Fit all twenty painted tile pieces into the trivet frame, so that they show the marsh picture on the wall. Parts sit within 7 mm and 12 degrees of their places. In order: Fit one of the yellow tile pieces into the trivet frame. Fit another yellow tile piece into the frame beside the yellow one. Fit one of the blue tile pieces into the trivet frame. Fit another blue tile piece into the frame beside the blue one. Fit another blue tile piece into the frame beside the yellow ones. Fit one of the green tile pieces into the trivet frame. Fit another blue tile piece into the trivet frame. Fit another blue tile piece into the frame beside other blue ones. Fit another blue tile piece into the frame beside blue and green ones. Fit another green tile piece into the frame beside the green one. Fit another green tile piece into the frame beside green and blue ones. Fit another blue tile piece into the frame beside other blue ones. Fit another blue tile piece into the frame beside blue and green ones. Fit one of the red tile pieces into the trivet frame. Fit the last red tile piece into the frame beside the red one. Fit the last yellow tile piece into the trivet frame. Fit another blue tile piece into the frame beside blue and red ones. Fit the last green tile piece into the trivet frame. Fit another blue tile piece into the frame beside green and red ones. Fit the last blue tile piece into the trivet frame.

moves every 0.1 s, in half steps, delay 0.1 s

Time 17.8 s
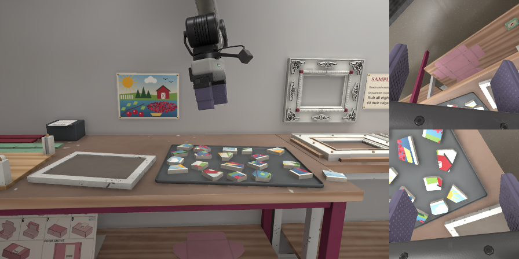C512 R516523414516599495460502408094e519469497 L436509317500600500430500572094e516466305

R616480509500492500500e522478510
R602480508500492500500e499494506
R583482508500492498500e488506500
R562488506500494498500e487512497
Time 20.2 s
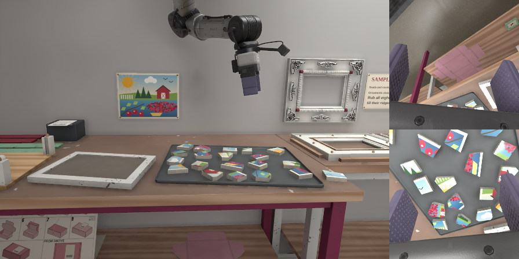C512 R545517445518598496469502405094e492454513 L436509317500600500430500572094e516466305

R573498508e554502495
R592500510e552516485
R606500511e561518479
R610500510e574506483
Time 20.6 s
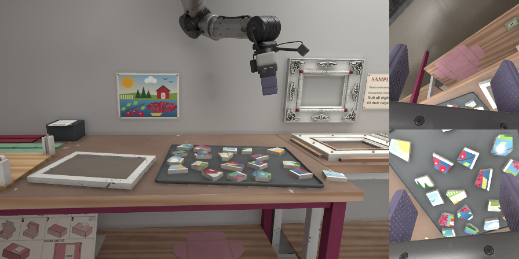C512 R561517447518598496469502405094e503455512 L436509317500600500430500572094e516466305

R611498512e580494484
R596498511e570494482
R581498508
R560500506
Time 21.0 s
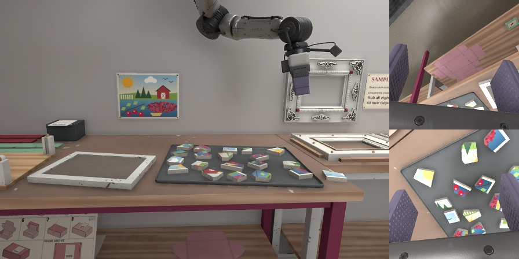C512 R584516449518598496469502405094e519455508 L436509317500600500430500572094e516466305

R542500504
R521500502
hold
hold
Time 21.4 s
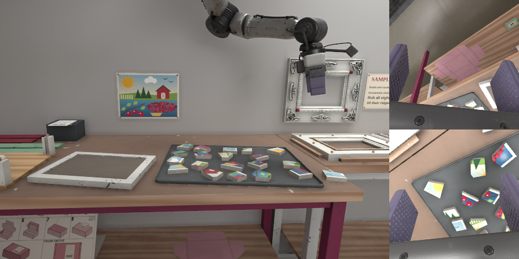C512 R594516450518598496469502405094e526454506 L436509317500600500430500572094e516466305

hold
R508500488
R519500474
R534500456e540516467
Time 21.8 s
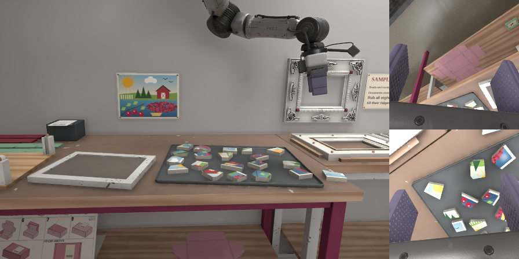C512 R595516449518598496469502405094e527455505 L436509317500600500430500572094e516466305

R541500443
R551500428
R558500423
R555500428e563514436
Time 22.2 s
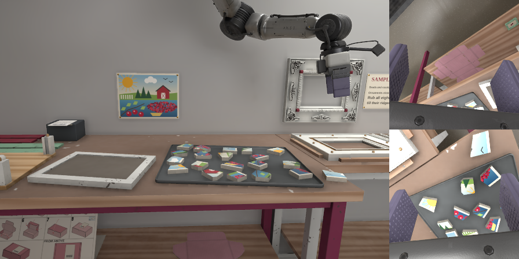C512 R605516435518598496469502405094e538457497 L436509317500600500430500572094e516466305

R546500437e548514443
R533500452
R526498468
R513500485
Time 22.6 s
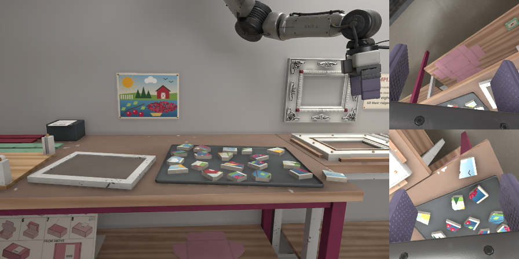C512 R614517423518598496469502405094e550460485 L436509317500600500430500572094e516466305

R503500495
hold
hold
R494508511500496500466
